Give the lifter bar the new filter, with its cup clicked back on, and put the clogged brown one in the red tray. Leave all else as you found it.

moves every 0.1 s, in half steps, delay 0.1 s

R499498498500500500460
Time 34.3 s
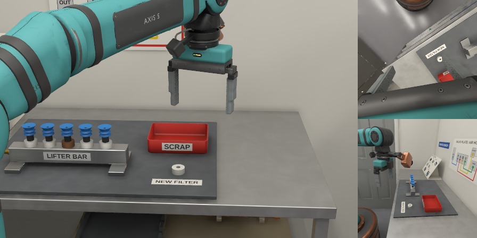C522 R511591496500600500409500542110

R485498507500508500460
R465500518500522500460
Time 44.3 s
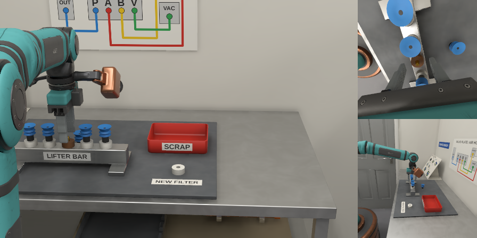C522 R429630546500600500508500600055

R500512497
hold
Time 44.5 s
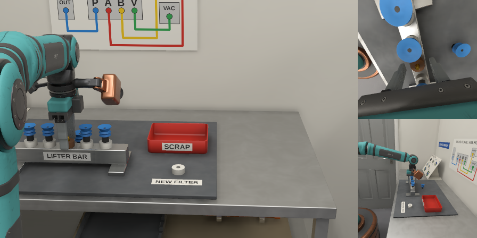C522 R429634545500600499508501600055

hold
hold
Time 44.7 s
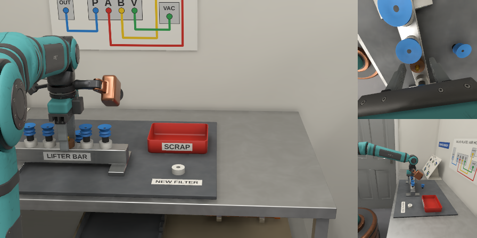C522 R429634545500600500508500600055

R500496497501500502473
hold
hold
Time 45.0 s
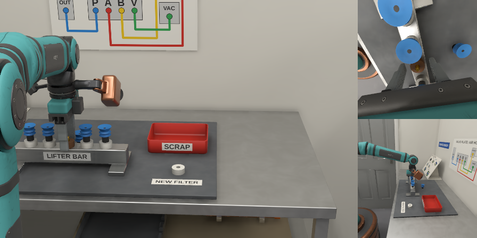C522 R429634545500600500508500600045

hold
hold
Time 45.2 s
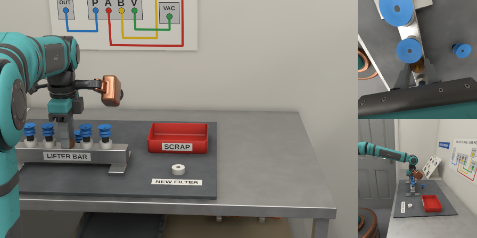C522 R429634545500600500508500600031

R502498499500500500496
R502484499
R500460497
R503426497
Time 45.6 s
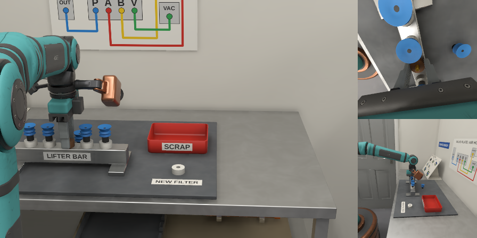C522 R429633546500600500508500600031

R507398499
R521388504
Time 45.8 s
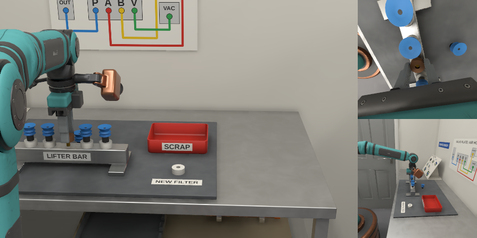C522 R429628545500600500508500600031

R539392513
R563420521
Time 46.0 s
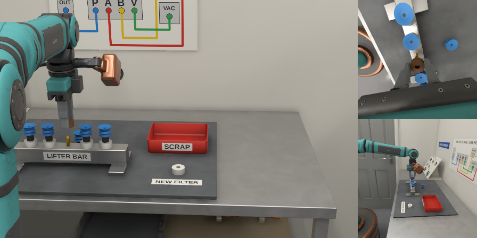C522 R430618546500600500507500600031

R588458532
R606498538
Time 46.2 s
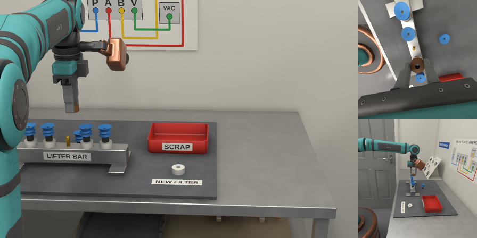C522 R435609548500600500507500600031

R614524542
R614536542
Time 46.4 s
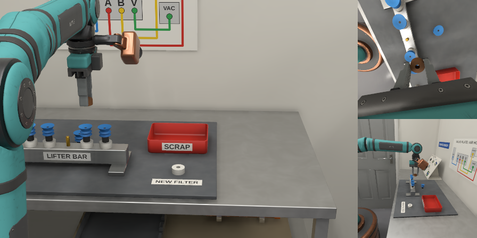C522 R444608551499600500508500600031

R612542540
R612542540
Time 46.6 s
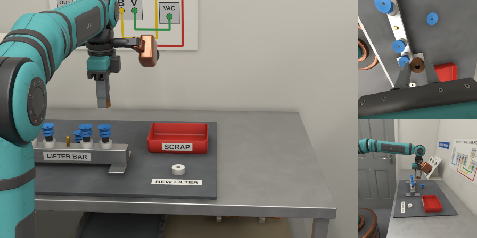C522 R457613556499600500507500600031

R614542542
R615540540
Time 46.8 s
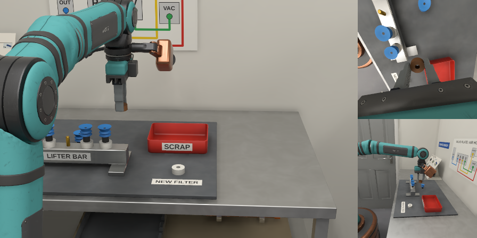C522 R468617560499600500508500600031

R615542540
R611542541
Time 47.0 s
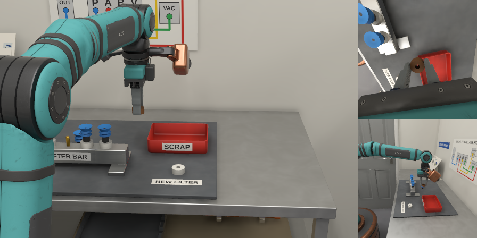C522 R478621564499600500507500600031

R607540540
R588540532
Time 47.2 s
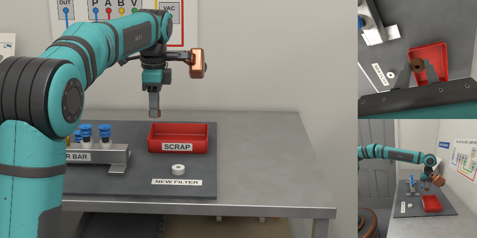C522 R486624568499600500508500600031

R559542519
R529534510
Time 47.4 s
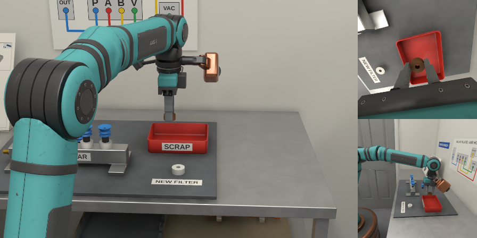C522 R496629572499600500507500600031

hold
R502504499
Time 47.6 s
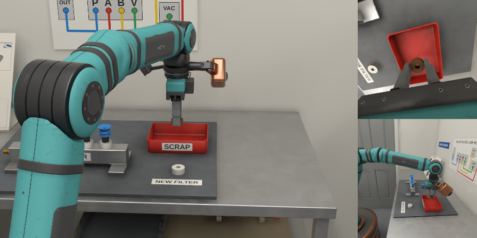C522 R499632573499600500508500600031

hold
hold
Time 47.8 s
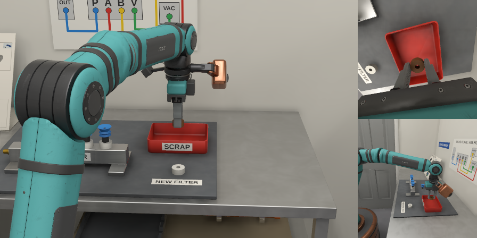C522 R499633573500600500508500600031

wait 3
R499496498
R497496500
hold
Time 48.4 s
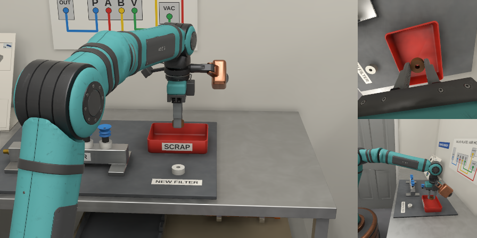C522 R499632573500600500508500600031

R499498498
hold
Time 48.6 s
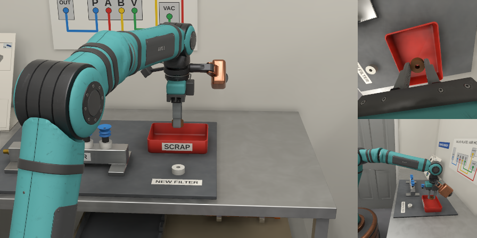C522 R498633573500600500508500600031

hold
R502520499
R504542499
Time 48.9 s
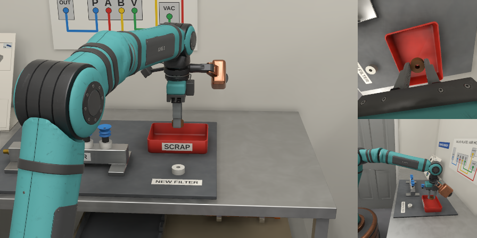C522 R498633573500600500508500600031

R503560500
R502558499
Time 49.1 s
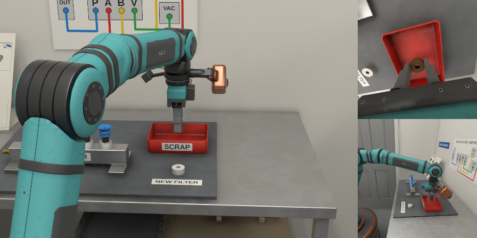C522 R499638573499600500508500600031

R499546498
R500532497
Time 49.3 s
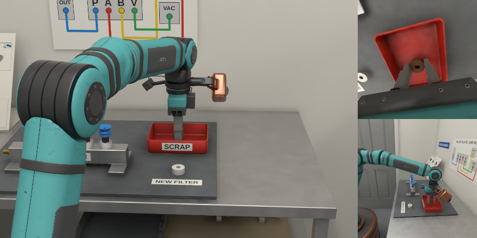C522 R499643573499600500508500600031

hold
R500504497
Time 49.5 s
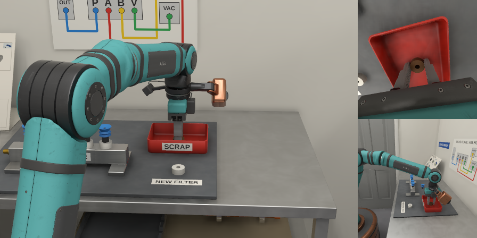C522 R499646573499600500508500600031

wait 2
R499500498500500500524
hold
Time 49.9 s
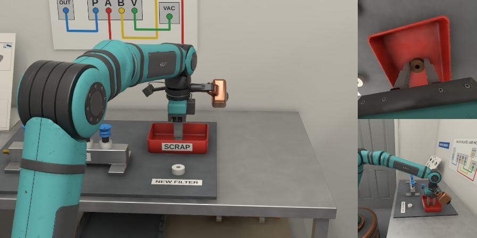C522 R499646573500600500508500600031

hold
hold
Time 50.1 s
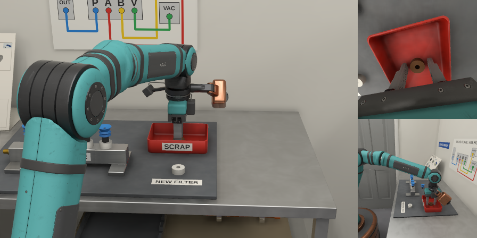C522 R499647573499600500508500600055

R500484497
R500462497
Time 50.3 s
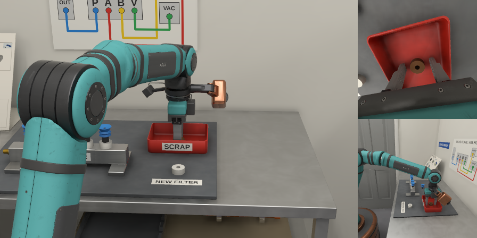C522 R499647573499600500508500600055

R499434493
R499412483
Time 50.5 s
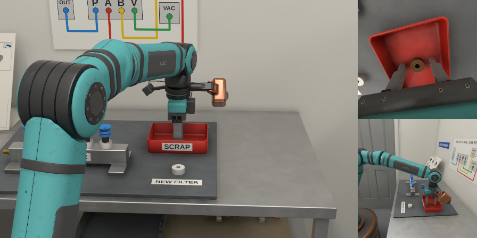C522 R499644573500600500508500600055

R499410464
R499422442
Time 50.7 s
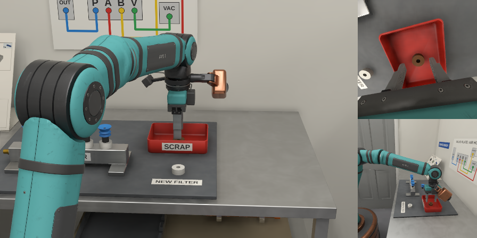C522 R499637572500600500508500600055

R499448416
R499480398
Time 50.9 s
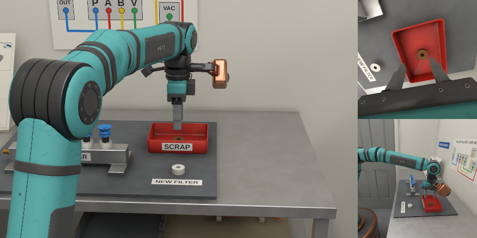C522 R499629567500600500508500600055

R499506388
R498520383
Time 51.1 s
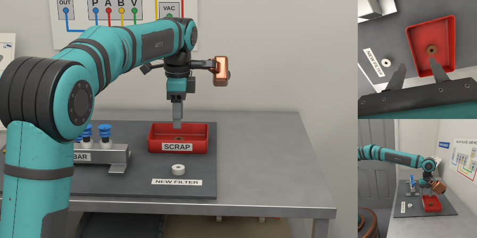C522 R499627556499600500508500600055

R497528389
R498534399
